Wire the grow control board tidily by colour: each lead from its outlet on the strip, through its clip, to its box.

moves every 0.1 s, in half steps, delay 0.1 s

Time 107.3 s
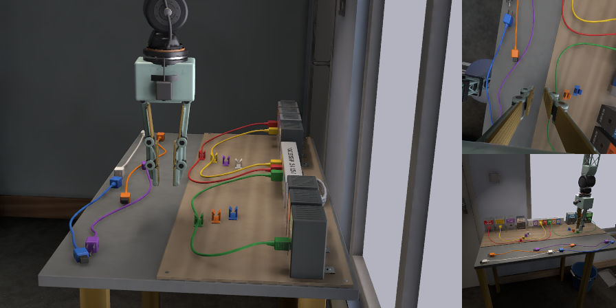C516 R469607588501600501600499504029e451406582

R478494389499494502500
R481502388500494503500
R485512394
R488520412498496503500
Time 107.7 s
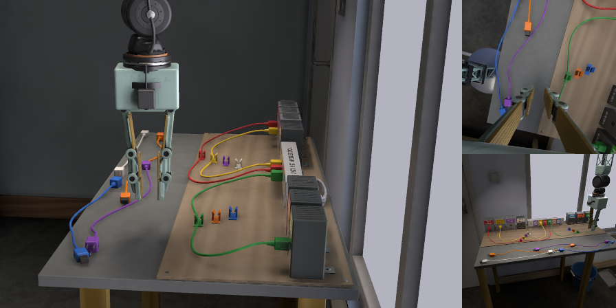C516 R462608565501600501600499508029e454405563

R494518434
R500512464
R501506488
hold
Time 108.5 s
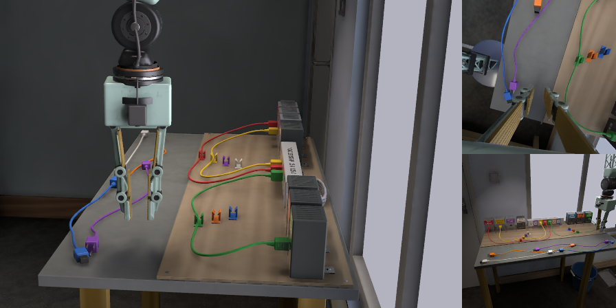C516 R460611551500600500600500510029e459409551

B484499500
B469499500
B457500500
B453500500
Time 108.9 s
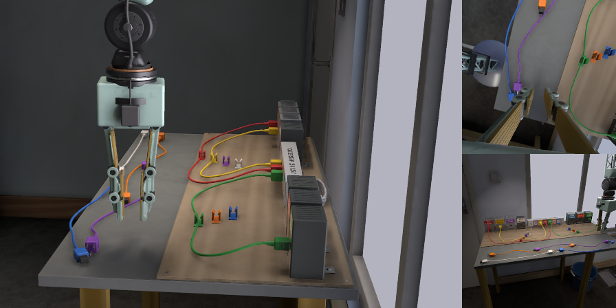C516 R455611551499600500600501510029e453409551

B459500500
B473500499
B489500500
hold
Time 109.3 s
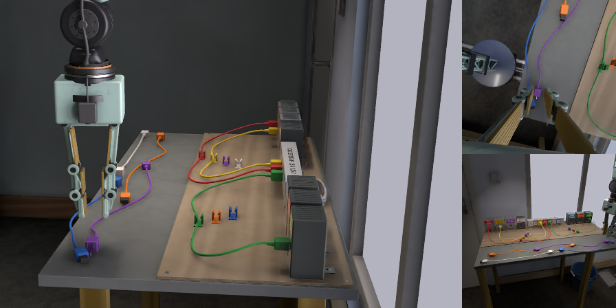C516 R438611552501600500600499510029e436409552

hold
hold
hold
hold
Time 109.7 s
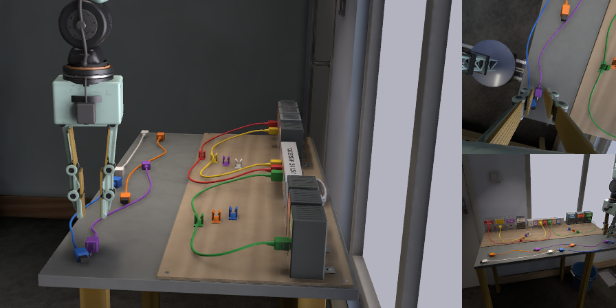C516 R438611552500600500600500510029e436409552

R500500500500500500507
hold
hold
hold
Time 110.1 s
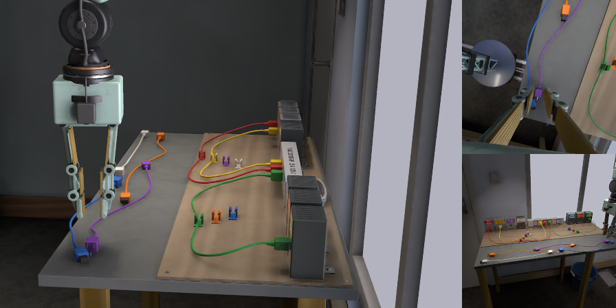C516 R438611552500600500600500510034e436409552

R500506500
R501522498500502500500
R501540498500504500500
R501550496500504500500
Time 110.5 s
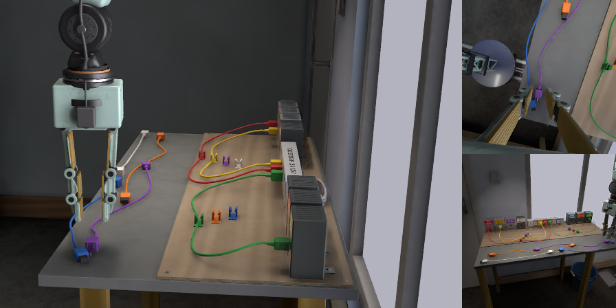C516 R438614552500600500600500509036e438410552

R500550497
R501542498500502500500
R502530501
R500516500
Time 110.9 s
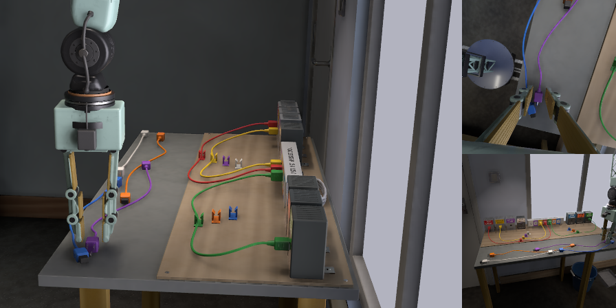C516 R438624551499600500600501507036e446420552

hold
hold
R500500500500500500464
hold
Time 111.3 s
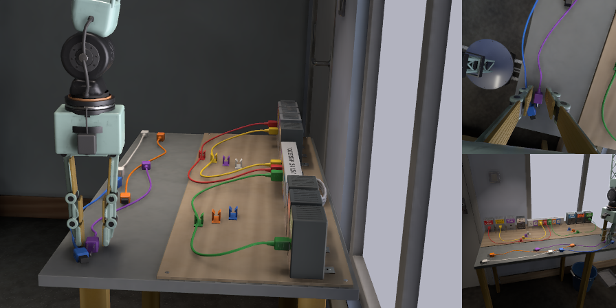C516 R438625551500600500600500507036e448423552

hold
hold
hold
hold
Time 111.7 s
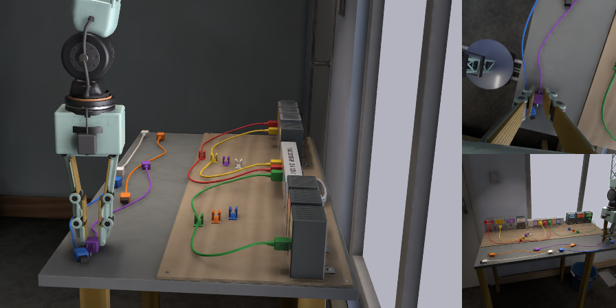C516 R438625551499600500600500507021e448423552

hold
hold
hold
hold
R502474501
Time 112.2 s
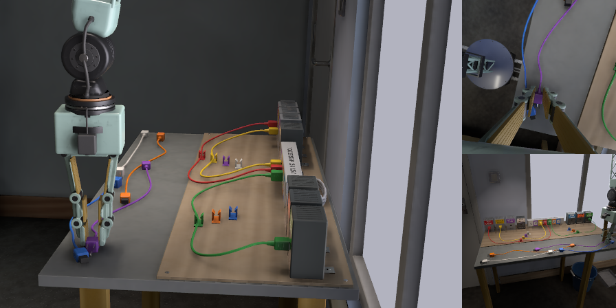C516 R438625551499600500600501507021e448423552

R508446506500496500500
R532430520500486500500
R561436536500478500500
R581444546499470502500
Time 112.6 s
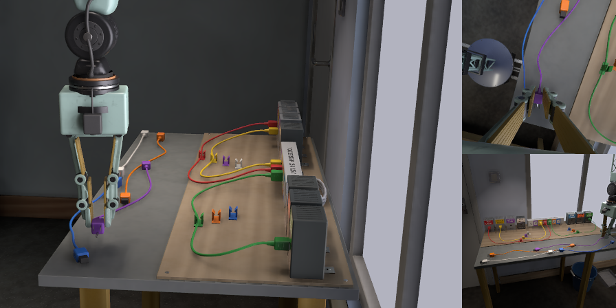C516 R442615554500600500599500513021e441414553

R586448553500468500500
R587456558501466498500
R582464567502466497500
R576474578502466497500
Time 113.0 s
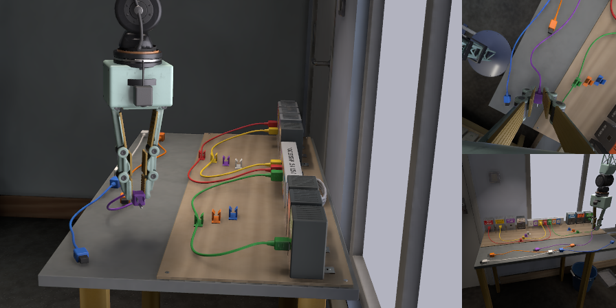C516 R460604565498600499594502535021e433406561

R566484588502466497500
R558494597502466497500
R553502601502466497500
R549506603502468497500
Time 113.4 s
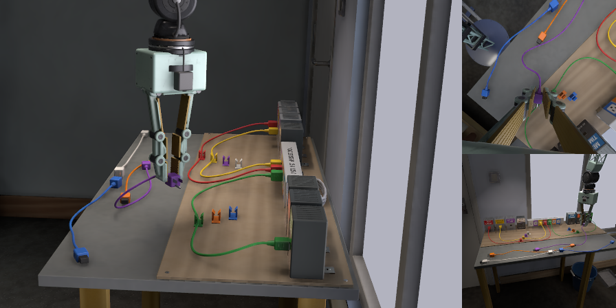C516 R473601583499600499582502557021e432406573

R548508604504468498500
R548508604504468498500
R546508603504468498500
R546508603504468498500
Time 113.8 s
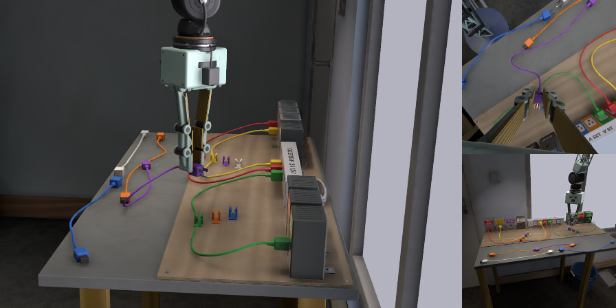C516 R483602604499600498567502575021e433412587

R547508601504468498500
R549506603504466498500
R547508601504466498500
R546506603504468498500
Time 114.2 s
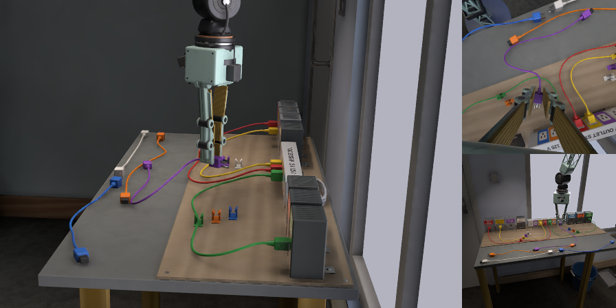C516 R493604625499600498547502588021e435419599

R546508603504468498500
R547508601502468497500
R547508601504468495500
R549510600505468497500
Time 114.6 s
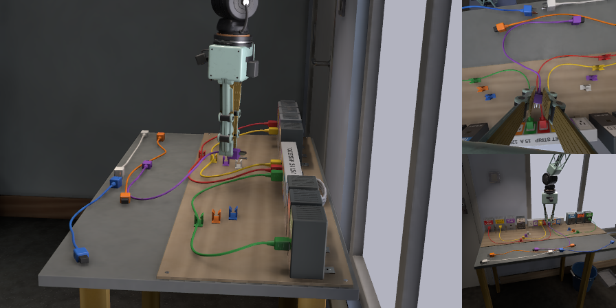C516 R503605646498600498525502597021e437428611

R552512595504470498500
R554524573504476498500
R557536547502484497500
R554542522
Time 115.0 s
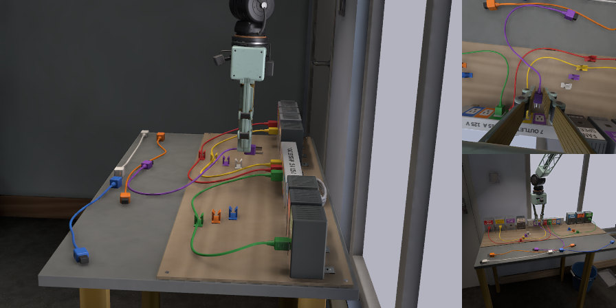C516 R513608663498600498506502600021e440440621

R543538506
R525524497
hold
R501500496502500497500
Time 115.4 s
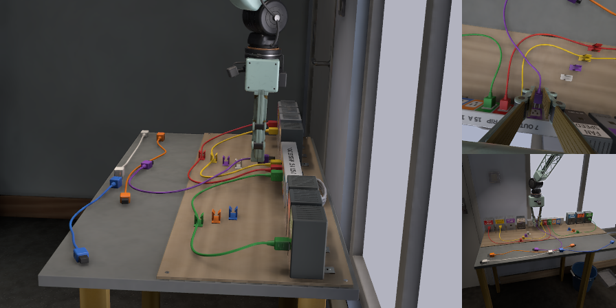C516 R521614665499600499504501600021e446451622

hold
hold
hold
hold
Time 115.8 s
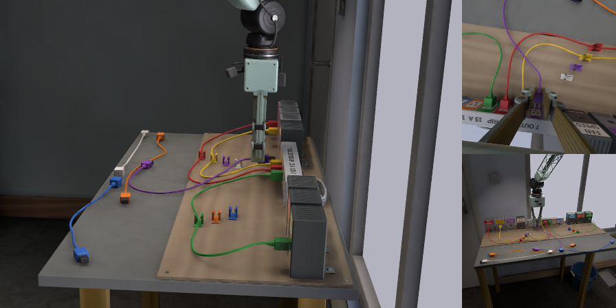C516 R521614665500600500504500600021e445449622

R508502499
R520502498
R525502497
R524500499
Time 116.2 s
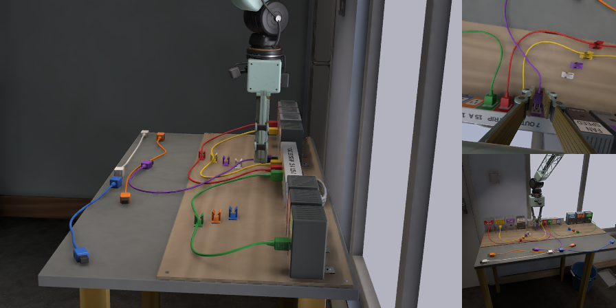C516 R523614665500600500504500600021e446451622

R523498500500500497500
R526502500
R516504500498500493500
hold
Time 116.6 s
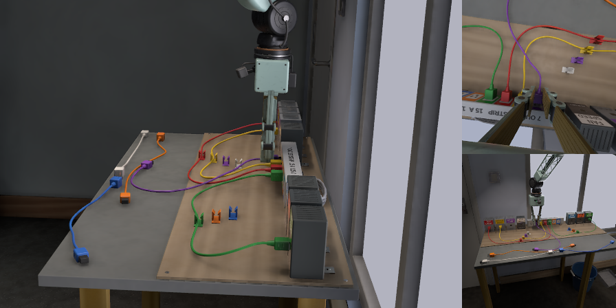C516 R527614665499600500504500600021e448454621

R506502499
R506502499501500498500
hold
R508502499
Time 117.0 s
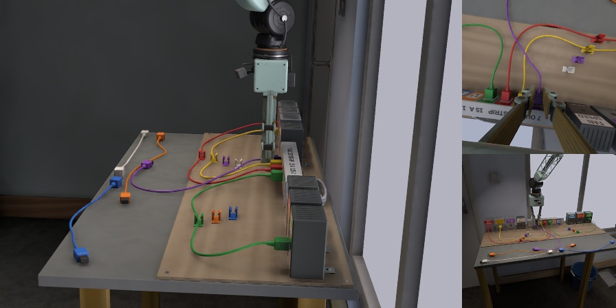C516 R527614665501600500504500600021e448453621

R516502500500500497500
R527502498499500494500
R534502499501500493500
R534502499501500493500
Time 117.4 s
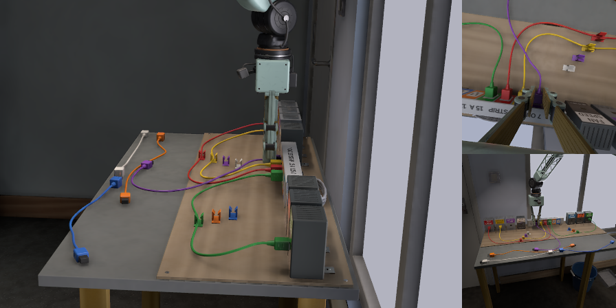C516 R528614664501600500504500600021e448454621

R534502499
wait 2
R530502501
R523502500502502494500
R514502501501502498500
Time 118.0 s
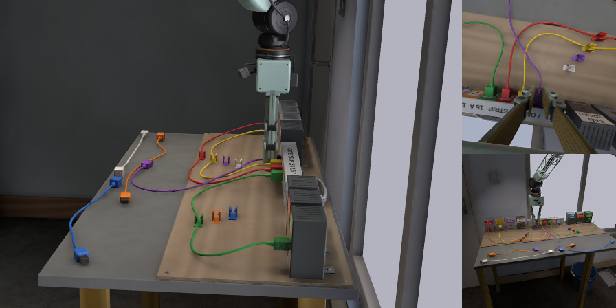C516 R529614664501600499503500600021e448455621

R504502501500502500500
R498502499500502503500
R498502499
hold
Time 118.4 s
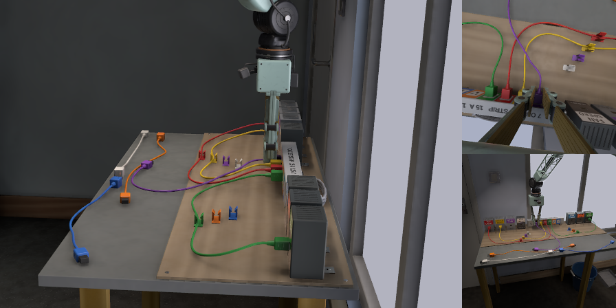C516 R529614664500600500503500600021e449454621

hold
R500502497500502503510
hold
hold
hold
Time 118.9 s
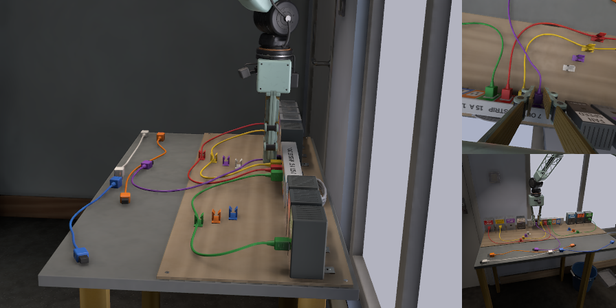C516 R528614664500600500504500600029e449455621

R498502499
hold
hold
hold
R490478500
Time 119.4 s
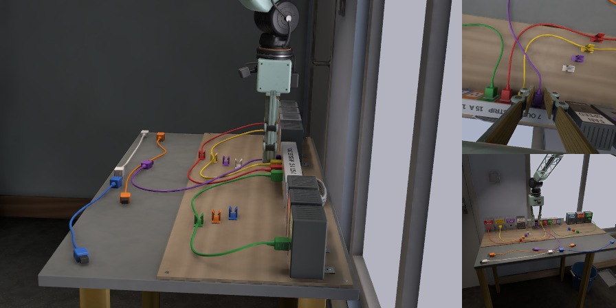C516 R528614664499600500504500600031e449455621

R473456502501498498505
R448448507500486497500
R428466514498472499500
R418490519499464502500
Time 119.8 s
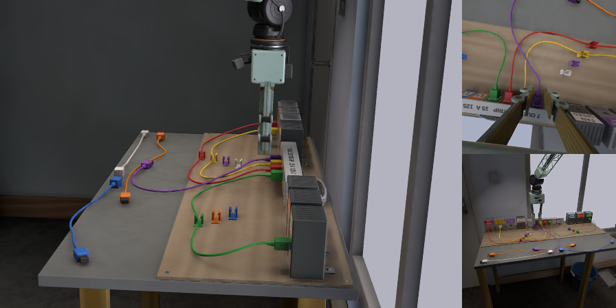C516 R523607665500600501501499600032e444446620

R418500517499462502500
R420506518499462502500
R418508519499460502500
R420508518499460502500
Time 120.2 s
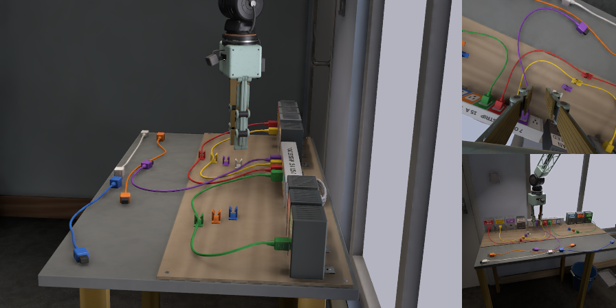C516 R506607669502600500474500597036e436437624

R420508518500462503500
R420508518502462501500
R421508516502462501500
R421508516499462502500
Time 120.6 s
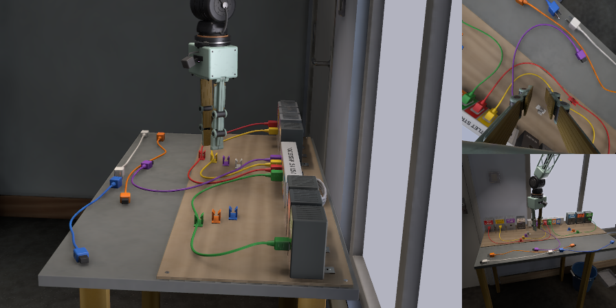C516 R490608673502600501448500586036e428431629

R420508518499460502500
R420506518500462503500
R420508518500462503500
R422510518500462503500
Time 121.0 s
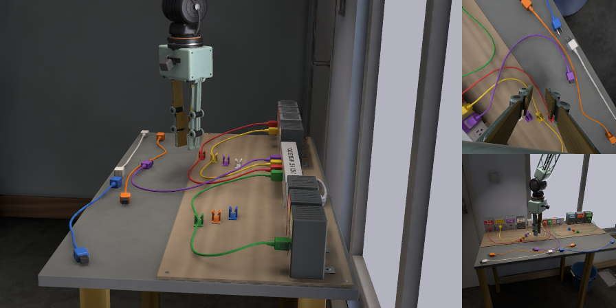C516 R473610676503600502427501568036e421427634

R420514518500460503500
R424520516500462503500
R426524516500464503500
R439526513500468503500
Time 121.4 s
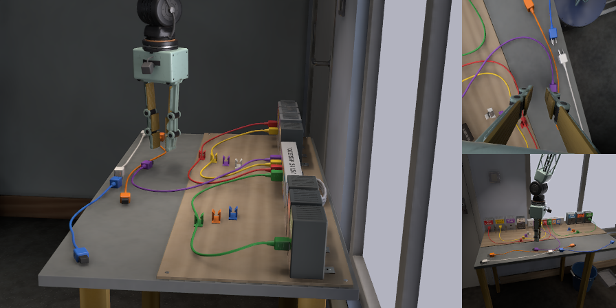C516 R457613680502600502411501545036e414425639

R457520509502476501500
R478512505502488501500
hold
R498498499500500503500
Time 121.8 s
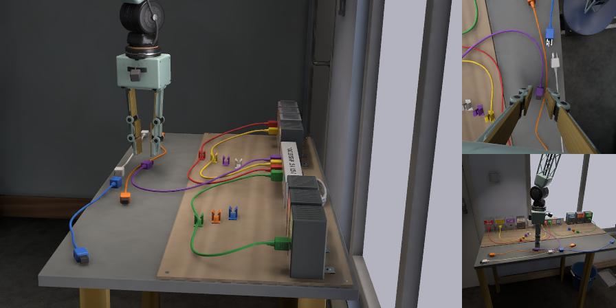C516 R447617682502600503404501529036e411426644

hold
R500500500
R502504501
R500520500500502500500
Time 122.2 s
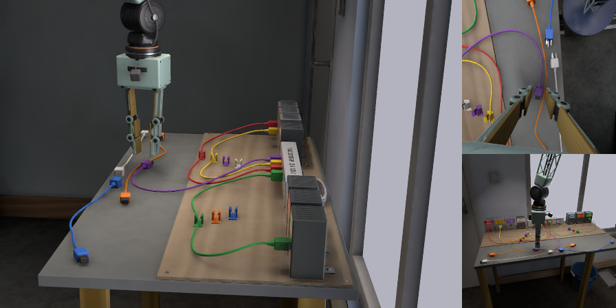C516 R447617682501600503404500529036e411426643

R500534500500506500500
R499542502
R499536502
R500520500
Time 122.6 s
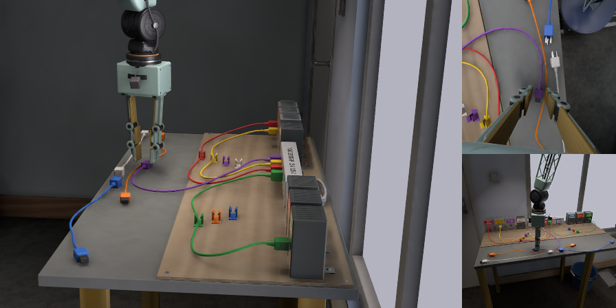C516 R447623682501600503405500531036e413430646

hold
hold
R500500500500500500464
hold
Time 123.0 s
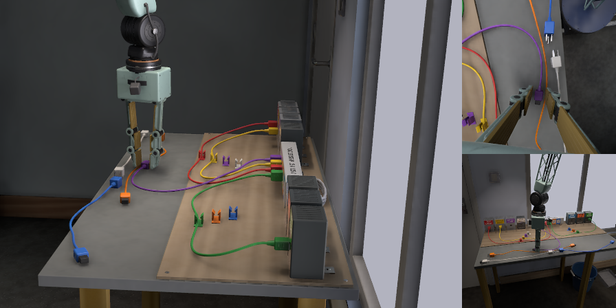C516 R447625682501600503405500531036e414432647

hold
hold
hold
hold
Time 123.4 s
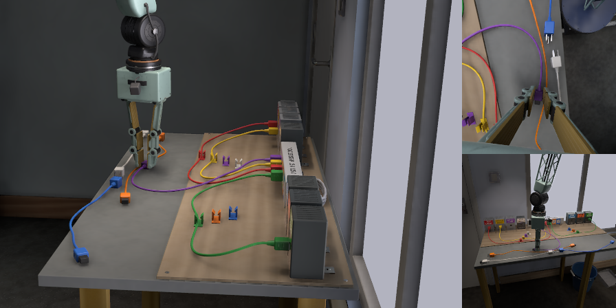C516 R447625682501600503405500531022e414432647

hold
hold
hold
hold
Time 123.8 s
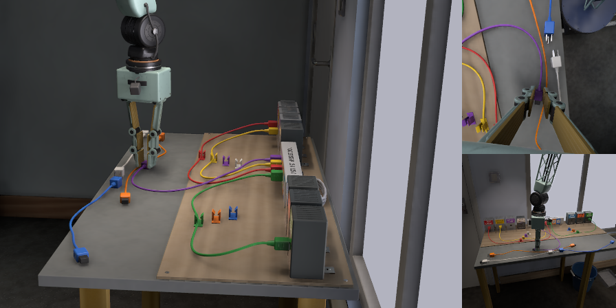C516 R447625682501600503405500531021e414432647

R502472501
R509442502500504500500
R533420506500516500500
R564420512500528500500
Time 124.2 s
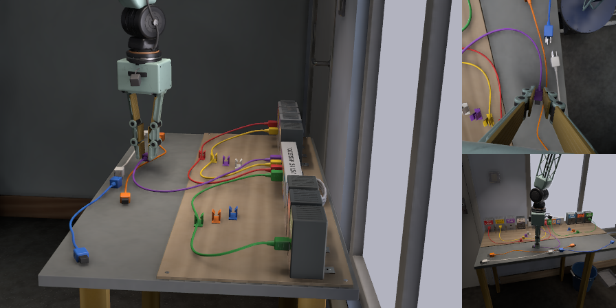C516 R448618682502600504406500533021e412428644

R584422516499536502500
R590426518499538502500
R593436525500540500500
R594446533500540497500
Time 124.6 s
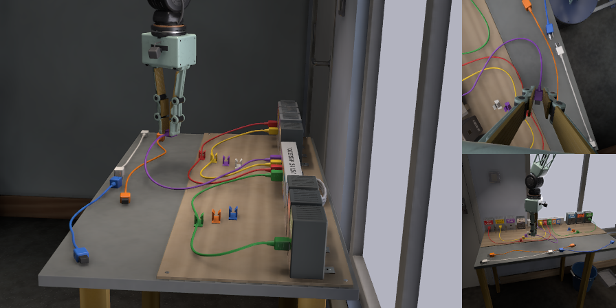C516 R465602686501600503417499556021e413422637

R596460543500540497500
R596474553501540496500
R597488561501540496500
R596494569501540496500
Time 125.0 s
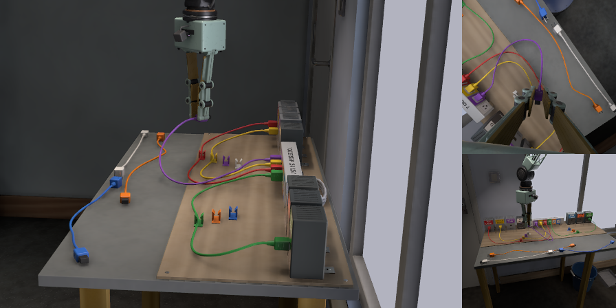C516 R484594695501600501436500577021e418427637

R597500571502540497500
R594504572504538495500
R595502570504538495500
R592508568502540494500
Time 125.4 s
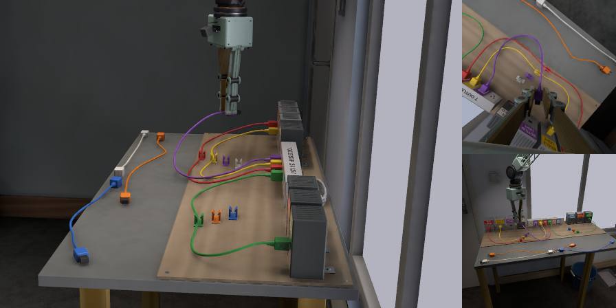C516 R503593709501600500460500592021e426443643

R584528559502540494500
R570548547504540495500
R552574531504540495500
R540590517504538495500
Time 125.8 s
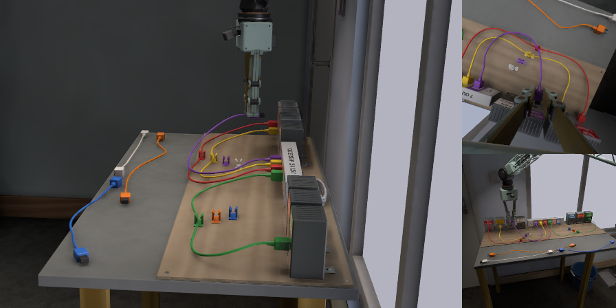C516 R519598719501600499488501599021e434466649

R535586507502526494500
R532564502504514495500
R520536501502504497500
hold
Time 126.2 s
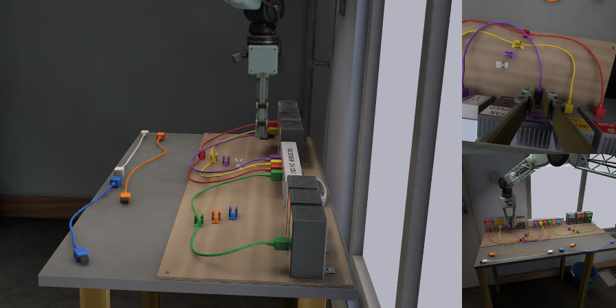C516 R526613721502600499505501600021e440484651

R502502501
hold
hold
R510500500
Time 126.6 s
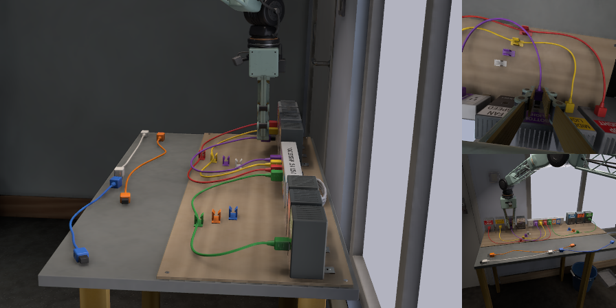C516 R527614721503600500504500600021e440485651

R521500499
R528500500500500497500
R527502498
R517500498
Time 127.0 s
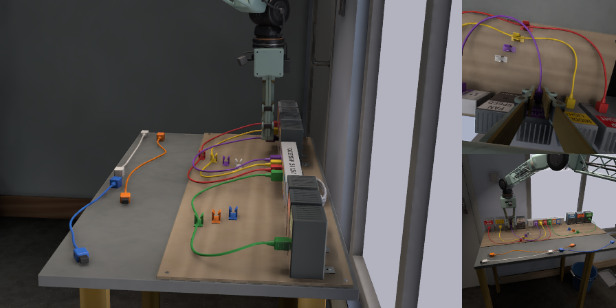C516 R530614721503600499504501600021e441489651

hold
R507500501
hold
R510500500
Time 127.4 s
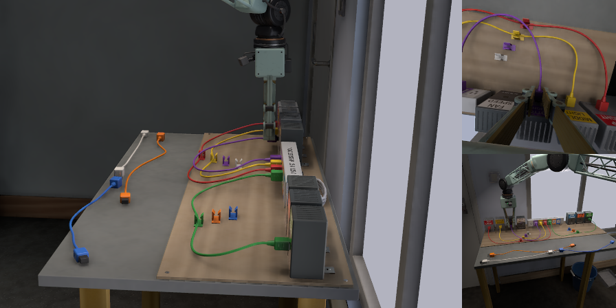C516 R531614721504600499504500600021e442490651

R517500501501500496500
R527500498501500493500
R534500499502500491500
R537500499502500491500
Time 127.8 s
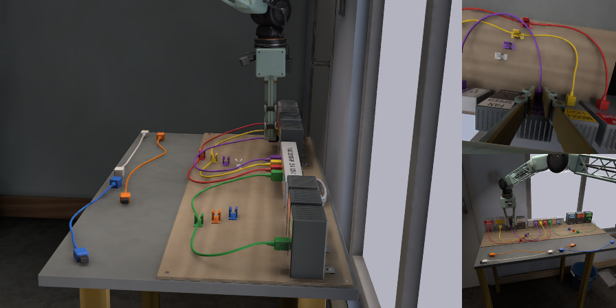C516 R532614721504600499504501600021e442492651

R533500500
R533500500501498488500
hold
R530500501501498488500
R522500502502498491500
R512500501502498494500
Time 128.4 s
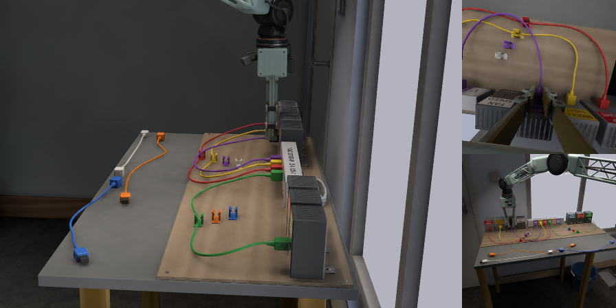C516 R532614721503600499505501600021e443494651

R503500500501498498500
R496500499502498501500
hold
hold
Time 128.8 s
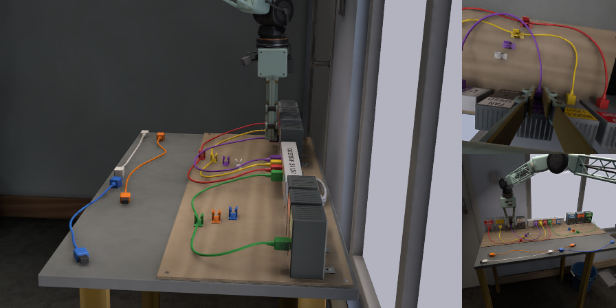C516 R532614721503600500505500600021e443492650

R498500496499500502510
hold
hold
hold
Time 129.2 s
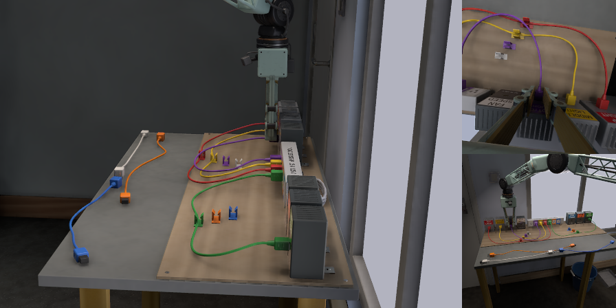C516 R532614720502600500504500600030e443492650

hold
hold
R490476500
R478454498500504500481
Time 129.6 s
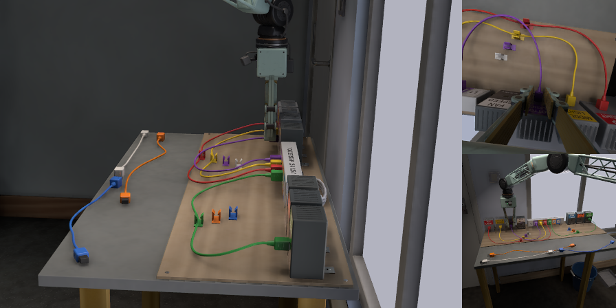C516 R532614720502600500504500600031e443492650

R460448489500514500500
R450468476500528500500
R448490469499536502500
R452496467499538504500
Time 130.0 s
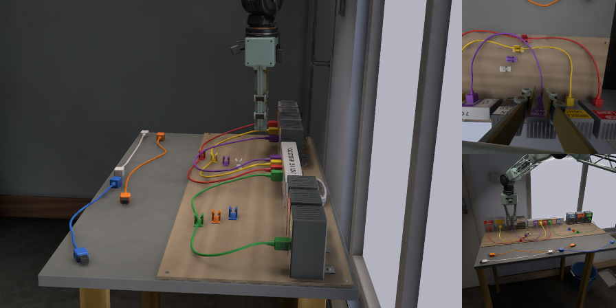C516 R523606717503600500518499598016e438475649

R455506467499538504500
R455506467499538504500
R454502468499538502500
R455506467498538503500
